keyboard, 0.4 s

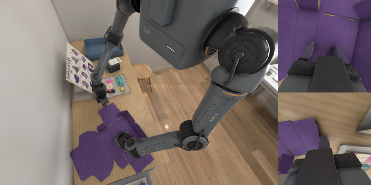R -220 908 517, 0 100 0, -60 0 80, 0. L -85 910 272, -29 88 38, 80 0 60, 66. Base. Camera 930, 5 81 58, 100 -6 0

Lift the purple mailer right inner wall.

R> d7 s10 k2 l2
